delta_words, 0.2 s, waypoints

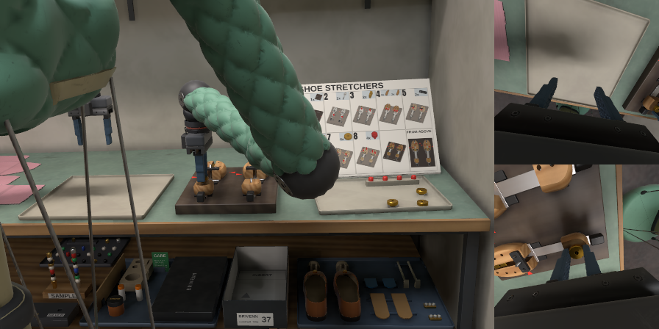R -140 422 1317, 0 100 0, -12 0 -99, 25. L -442 335 1412, 0 100 0, 100 0 -9, 70. Base. Camera 507, -1 29 96, 100 5 0

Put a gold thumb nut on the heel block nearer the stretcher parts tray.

R down 1 cw 6 close 25 L right 0 tipaway 0 B500500500
